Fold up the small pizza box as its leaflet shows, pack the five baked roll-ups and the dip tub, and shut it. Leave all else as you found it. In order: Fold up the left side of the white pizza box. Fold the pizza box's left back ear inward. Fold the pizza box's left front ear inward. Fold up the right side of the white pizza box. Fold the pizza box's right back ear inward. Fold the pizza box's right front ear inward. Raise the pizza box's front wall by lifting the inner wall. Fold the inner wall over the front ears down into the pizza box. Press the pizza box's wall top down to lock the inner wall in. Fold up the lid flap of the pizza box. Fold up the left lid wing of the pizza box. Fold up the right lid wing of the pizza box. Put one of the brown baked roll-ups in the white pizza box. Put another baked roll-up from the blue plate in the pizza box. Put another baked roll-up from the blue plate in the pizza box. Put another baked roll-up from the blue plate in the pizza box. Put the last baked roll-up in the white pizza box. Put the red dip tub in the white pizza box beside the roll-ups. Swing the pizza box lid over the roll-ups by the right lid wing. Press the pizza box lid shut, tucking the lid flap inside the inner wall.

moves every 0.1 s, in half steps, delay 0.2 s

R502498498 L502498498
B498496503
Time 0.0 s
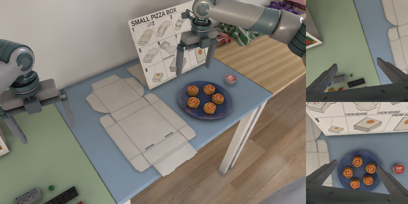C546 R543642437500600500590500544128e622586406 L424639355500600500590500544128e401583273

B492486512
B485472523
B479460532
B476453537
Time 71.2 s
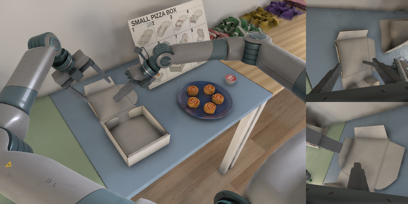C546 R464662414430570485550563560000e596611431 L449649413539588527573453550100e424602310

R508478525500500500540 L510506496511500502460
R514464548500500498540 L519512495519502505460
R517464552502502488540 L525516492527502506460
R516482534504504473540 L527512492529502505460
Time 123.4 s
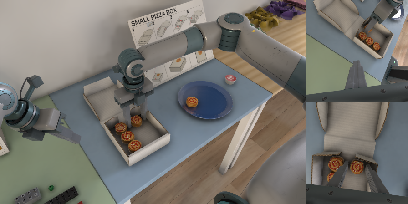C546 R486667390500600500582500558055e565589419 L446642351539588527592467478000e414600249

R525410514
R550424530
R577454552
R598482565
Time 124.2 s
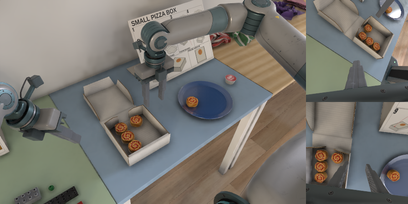C546 R505651403500600500582500557055e584579427 L446642351539588527592467478000e414600249

R624516543500518498500
R624516539500518498500
R613514534500516498500
R596512529500514498500e594504503
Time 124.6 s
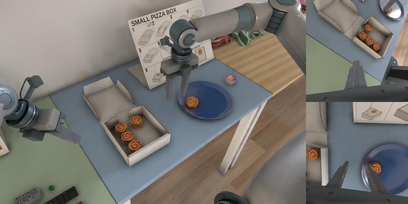C546 R527654411500600500587500549055e607580433 L446642351539588527592467478000e414600249

R562508518e559504501
R530502507500504498500e526498500
Re500502500
hold
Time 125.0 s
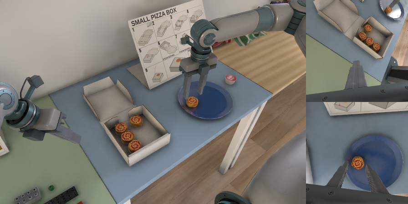C546 R542656416500600500590500543055e625582434 L446642351539588527592467478000e414600249

hold
R502520500500500502504
R504542499
R504552499
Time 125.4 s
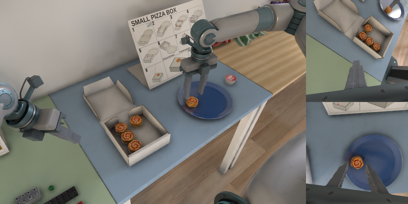C546 R542656416501600500591499542055e625582434 L446642351539588527592467478000e414600249

R502544500
R502530500
R502518498
R502508498
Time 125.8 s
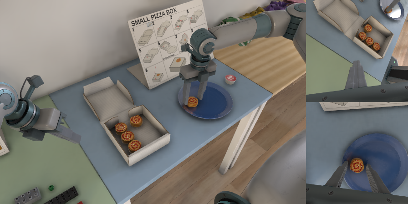C546 R543665416500600500591500542059e625587435 L446642351539588527592467478000e414600249

hold
R502500500
hold
hold
R502498500500500500497
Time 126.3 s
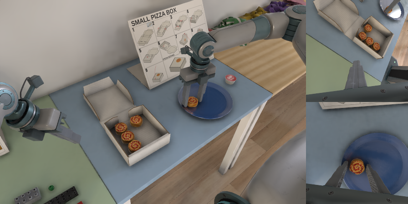C546 R543667416500600500591500542059e625588435 L446642351539588527592467478000e414600249

hold
R502498500500500500497
hold
R502498500500500500497
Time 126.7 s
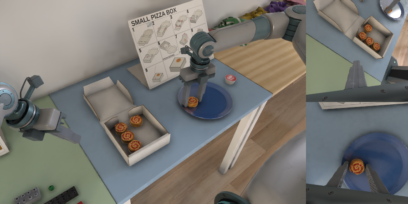C546 R543667416500600500591500542053e625588435 L446642351539588527592467478000e414600249

hold
R502500498500500500497
hold
R502500498500500500497
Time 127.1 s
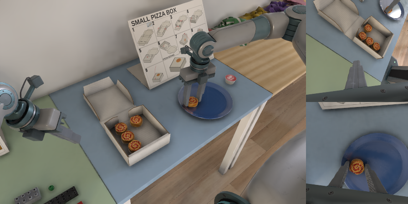C546 R543667416500600500591500542048e625588435 L446642351539588527592467478000e414600249

hold
hold
R502498500500500502496
R502498500500500502509
R502498500500500500497
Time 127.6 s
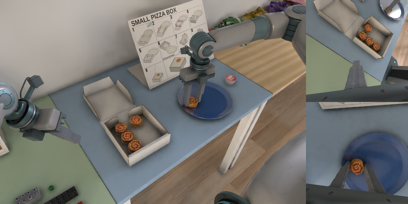C546 R543667416500600500591500542046e625588435 L446642351539588527592467478000e414600249

R502500500500500500496
R502500500500500500509
hold
R502498500500500500497
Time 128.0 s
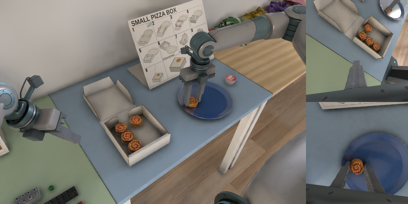C546 R543667416500600500591500542044e625588435 L446642351539588527592467478000e414600249

hold
R502498500
R502498500500500500496
R502498500500500500509
hold
R502498498500500500497
hold
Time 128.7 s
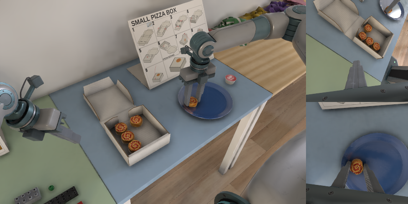C546 R543667416500600500591500542042e625588435 L446642351539588527592467478000e414600249

hold
R502500500500500502509
R502488500
R502466500500500500497
R493444493500498500509
